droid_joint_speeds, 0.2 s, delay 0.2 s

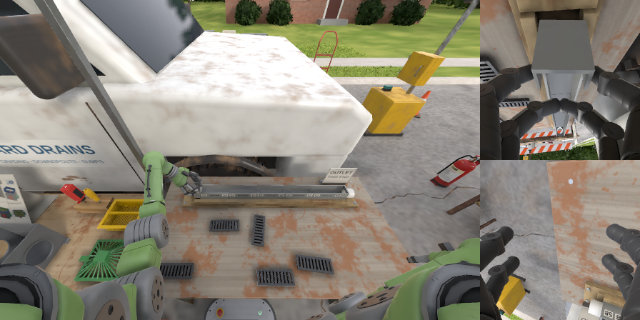R joints 71 -21 62 81 40 -118 -120, 237 -641 1041, 16 -42 -89, 5 91 -42, 95, tips 19 -55 147, 18 56 147, -18 56 147, -18 -55 147. L joints 18 20 38 38 78 -125 -152, 605 220 965, 9 -55 -83, 99 -2 12, 50, tips 19 35 147, 18 -30 147, -18 -5 140, -18 6 140. Torso joints 806. Base. Head 0 45. Camera 115 -1 1655, 71 0 -71, 0 -100 0

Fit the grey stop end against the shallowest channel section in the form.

[0.00, 0.00, 0.00, 0.00, 0.00, 0.00, 0.00, 0.24, 0.000, 0.000, 0.000, 0.000, 0.000, 0.000, 0.000, 0.000, 0.000, 0.000, 0.000, 0.000, -0.01, 0.16, -0.12, -0.16, -0.02, -0.02, 0.02, 0.73, 0.000, 0.033, 0.014, 0.005, -0.045, 0.027, 0.000, -0.046, 0.020, 0.000, 0.045, 0.020, 0.000, 0.000, 0.000, 0.00, 0.00, 0.00]
